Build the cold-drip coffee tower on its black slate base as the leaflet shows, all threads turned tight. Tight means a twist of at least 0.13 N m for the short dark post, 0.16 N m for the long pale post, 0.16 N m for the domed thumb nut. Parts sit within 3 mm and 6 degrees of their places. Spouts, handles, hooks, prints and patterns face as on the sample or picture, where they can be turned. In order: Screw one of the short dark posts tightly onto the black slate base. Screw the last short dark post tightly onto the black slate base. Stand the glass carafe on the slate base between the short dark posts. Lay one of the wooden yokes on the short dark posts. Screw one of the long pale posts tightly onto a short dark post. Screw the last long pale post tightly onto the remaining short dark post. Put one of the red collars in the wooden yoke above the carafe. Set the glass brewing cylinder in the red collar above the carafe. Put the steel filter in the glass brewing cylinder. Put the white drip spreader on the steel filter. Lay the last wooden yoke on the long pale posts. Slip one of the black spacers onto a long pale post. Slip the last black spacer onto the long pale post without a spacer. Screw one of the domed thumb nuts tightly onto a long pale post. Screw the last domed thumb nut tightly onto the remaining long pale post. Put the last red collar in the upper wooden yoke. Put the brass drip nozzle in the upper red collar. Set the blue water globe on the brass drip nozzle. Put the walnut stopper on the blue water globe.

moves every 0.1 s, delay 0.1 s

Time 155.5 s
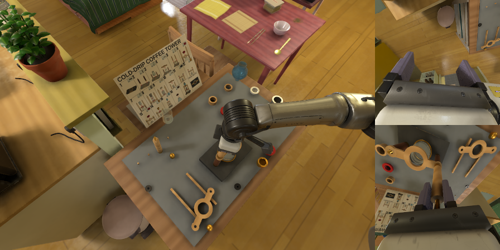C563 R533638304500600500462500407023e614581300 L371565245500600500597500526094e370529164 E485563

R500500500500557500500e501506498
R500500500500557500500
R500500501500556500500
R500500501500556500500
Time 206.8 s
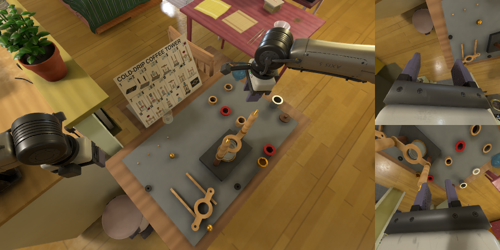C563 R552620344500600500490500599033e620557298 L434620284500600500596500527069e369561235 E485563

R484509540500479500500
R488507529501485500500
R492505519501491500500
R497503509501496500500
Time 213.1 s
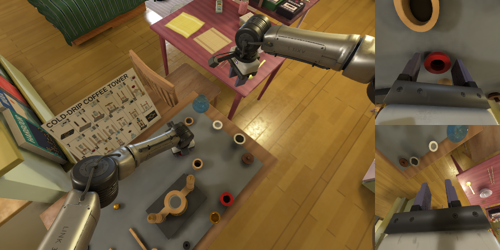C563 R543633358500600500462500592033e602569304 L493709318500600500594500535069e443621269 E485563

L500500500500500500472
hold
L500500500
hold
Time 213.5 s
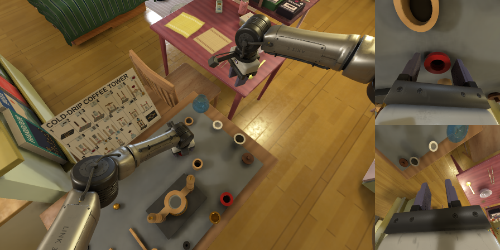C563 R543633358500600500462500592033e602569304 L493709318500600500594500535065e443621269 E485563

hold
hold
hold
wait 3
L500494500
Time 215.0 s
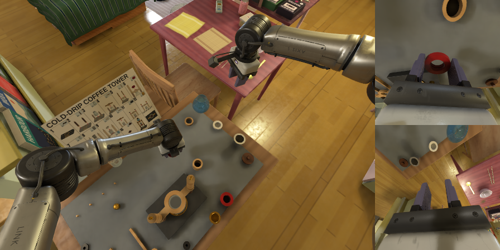C563 R543633358500600500462500592033e602569304 L481688310500600501591499541051e418609270 E485563

L464465466499493500500e452475483
L474462463500492500500e459477482
L486459460500491500500e468480484
L500459458499492500500e481483491
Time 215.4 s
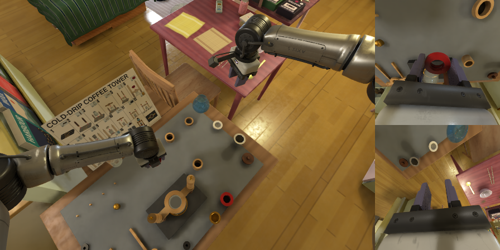C563 R543633358500600500462500592033e602569304 L467673296501600501586499550051e398599262 E485563

L513461459499492500500e494487499
L525463461499492500500e506491507
L533467462499493500500e516495514
L536473464500494500500e524499518
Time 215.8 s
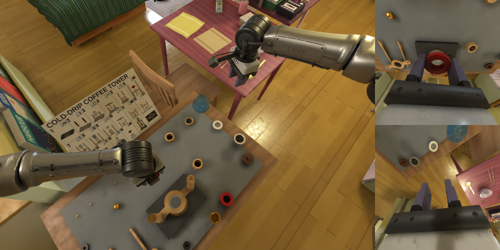C563 R543633358500600500462500592033e602569304 L471656279500600501580499561051e393592261 E485563

L534480467500494500500e528503518
L528493472499495500500e527509514
L522507479499496500500e522512510
L513522487e515517503
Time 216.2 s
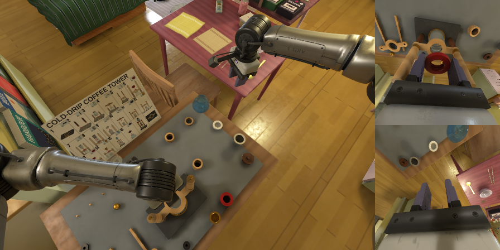C563 R543633358500600500462500592033e602569304 L485648265500600500574500567051e404594268 E485563

L506531494
L502535498
L501533500
L500526500
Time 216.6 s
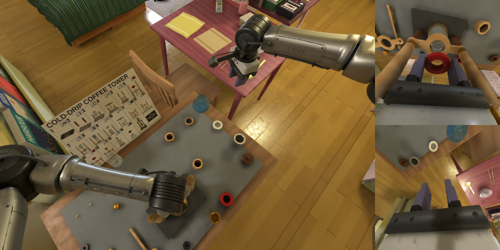C563 R543633358500600500462500592033e602569304 L489659261500600500573500569051e408602268 E485563

L499518500
L499509501
hold
hold
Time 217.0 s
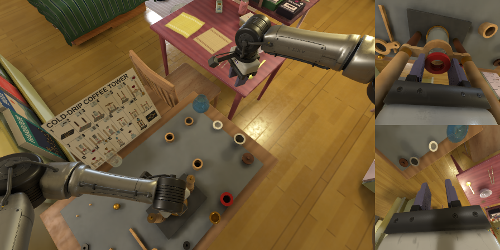C563 R543633358500600500462500592033e602569304 L488668261500600500573500569051e408607266 E485563

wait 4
L500504500
L500508500
L500510500
L500510501
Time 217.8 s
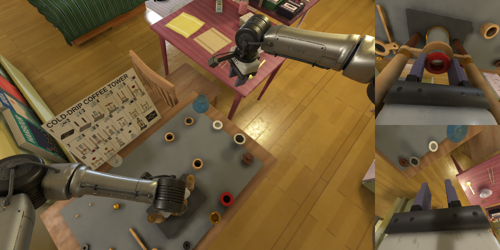C563 R543633358500600500462500592033e602569304 L488670261500600500573500568051e408608265 E485563

L500509501
L501508500
hold
hold
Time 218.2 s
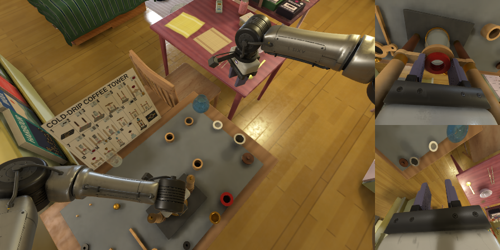C563 R543633358500600500462500592033e602569304 L489673261500600500573500568051e409610264 E485563

L500501500
hold
hold
L500501500500500500511
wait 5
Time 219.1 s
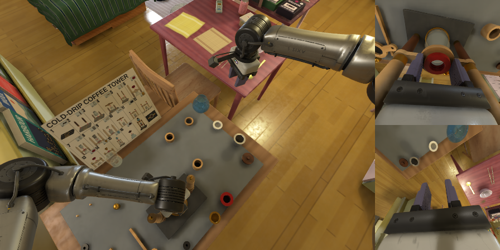C563 R543633358500600500462500592033e602569304 L489674261500600500573500568062e409610264 E485563

hold
hold
L500494500500500500505e500494503
L500486500e499490505
L500475501e498485506
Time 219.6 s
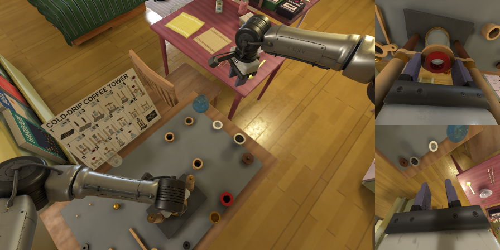C563 R543633358500600500462500592033e602569304 L489672261500600500573500568067e409609265 E485563

L500466500e497481507
L500455500e498475509
L499450501e497472509
L494456504e493473505
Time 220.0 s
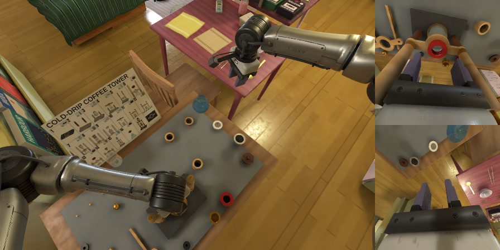C563 R543633358500600500462500592033e602569304 L489656261500600500573500568067e408601268 E485563

L487468508500499500500e486476499
L476485515
L466499522
L458513527
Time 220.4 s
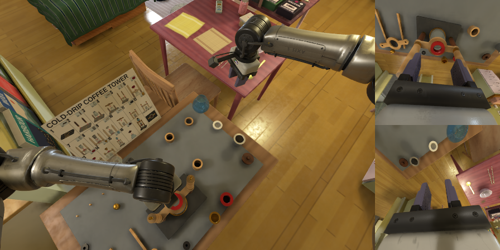C563 R543633358500600500462500592033e602569304 L481645266500600500572500569067e401591267 E485563

L454523530
L452528530
L453529530500499500500
L453529530e480501479
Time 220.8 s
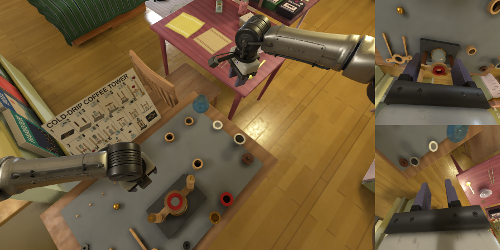C563 R543633358500600500462500592033e602569304 L461655279500600500572500569067e387591256 E485563

L453529530
L453529531
L453530530
L453529530500499501500
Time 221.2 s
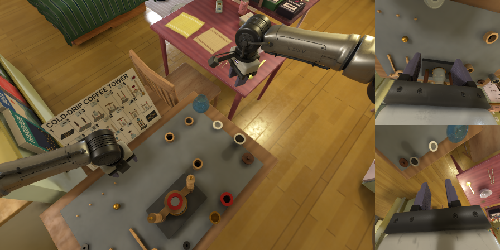C563 R543632358500600500462500592033e602569304 L441667292501600500572500570067e379593248 E485563

L455529529
L463528525501499500500e502508499
L473527518e505510502
L484523511e506509503
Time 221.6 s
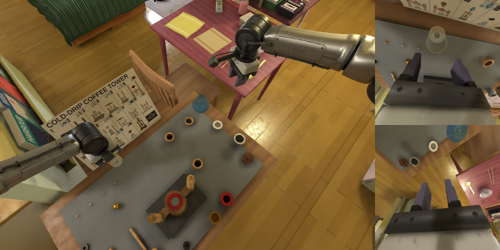C563 R543632358500600500462500592033e602569304 L423679303500600500571500571067e378596245 E485563

L494517505
L499509502
L500503500
hold
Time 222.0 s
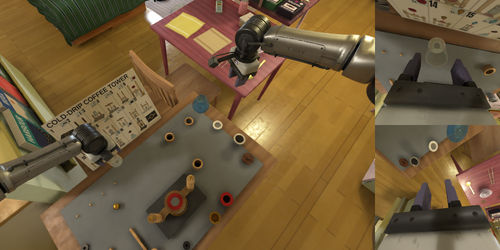C563 R543633358500600500462500592033e602569304 L421686305500600500571500571067e380600246 E485563

hold
hold
L500505500
L499510499
L499516499
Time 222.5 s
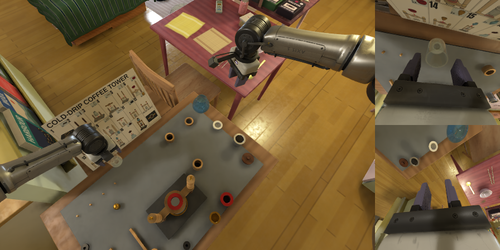C563 R543633358500600500462500592033e602569304 L420687305500600500571500571067e381600246 E485563

L500520500
L500518500
L500512500
L500505500
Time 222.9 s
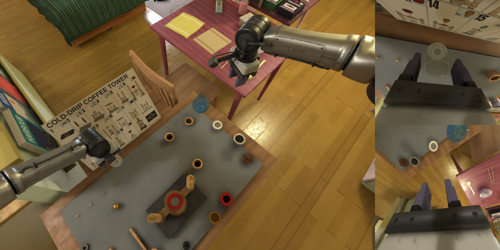C563 R543633358500600500462500592033e602569304 L420694305500600500571500571067e383604246 E485563

hold
L500500500
L499500500500500500477
hold
L500500500
hold
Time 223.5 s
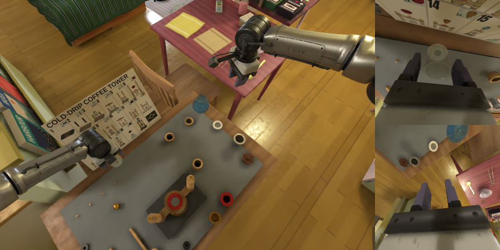C563 R543633358500600500462500592033e602569304 L420695305500600500571500571067e383605246 E485563

hold
hold
hold
hold
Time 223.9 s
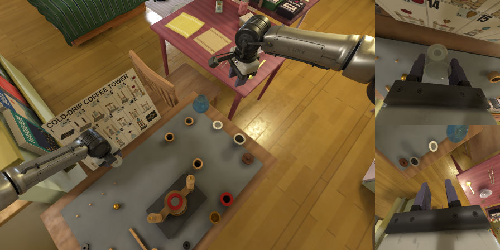C563 R543633358500600500462500592033e602569304 L420695305500600500571500571051e383605246 E485563

L500500500500500500492
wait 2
L500494500
L501487500
L504476498
L510468494e490482498
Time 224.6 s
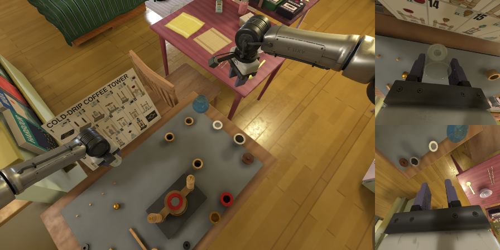C563 R543633358500600500462500592033e602569304 L420692305500600500571500571051e382604246 E485563

L522464486e491481499
L533464478499499500500e494484500
L542466473e497487502
L544467473500499500500e501490506
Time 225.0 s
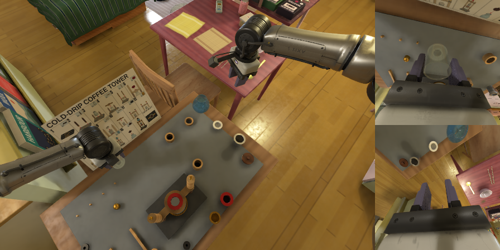C563 R543633358500600500462500592033e602569304 L431676298500600500570500571051e379597245 E485563

L545468472500499500500e505493509
L546468472500499500500e508494512
L546468471500499500500e512494516
L546469471e515495519
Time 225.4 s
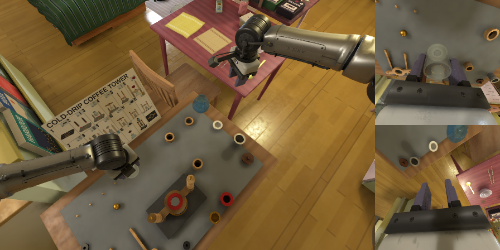C563 R543633358500600500462500592033e602569304 L450663286500600501569500572051e380593249 E485563

L546468472499499499500e520496522
L546468472499498499500e525495525
L545470472e530496527
L545474472500499500500e535496529
